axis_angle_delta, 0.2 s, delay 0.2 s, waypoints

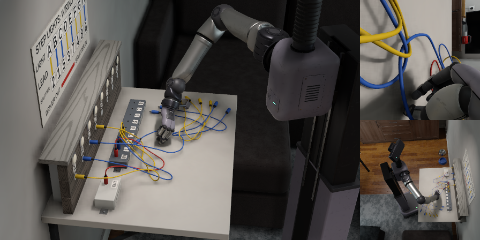R 398 -290 12, 51 -2 -86, 3 100 0, 3, tips 12 28 105, 13 51 105, 5 37 62, -8 34 55. Base. Camera 782 1289 1213, -23 -79 -57, -96 27 2

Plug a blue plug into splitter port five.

position: -1.3 -2.9 -0.2; rotation: -0.05 0.98 -0.20 0.6; gripper: 0.2; thumb: 0.0 -0.1 0.0; index: 0.0 -0.3 0.0; middle: 0.0 0.0 -0.1; ring: 0.0 0.0 0.0
base: 0.0 0.0 0.0
